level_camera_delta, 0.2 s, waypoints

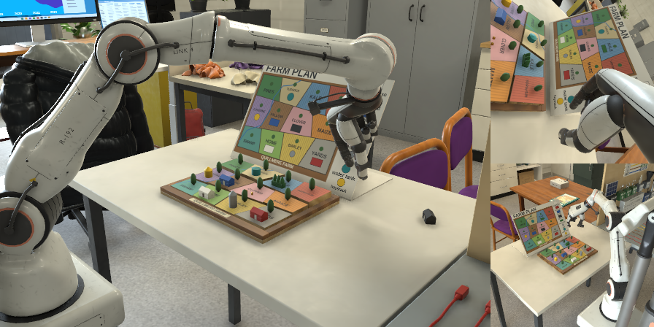R 242 383 993, 27 96 6, -19 -1 98, 30, tips 21 31 176, 21 102 178, 9 61 105, -14 58 94, -30 55 84. Base. Camera 1284, 0 35 93, 100 1 0

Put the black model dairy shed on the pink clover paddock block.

R547500475501510491501t500500500i500500500m500500500r500500500l500500500 B500500500
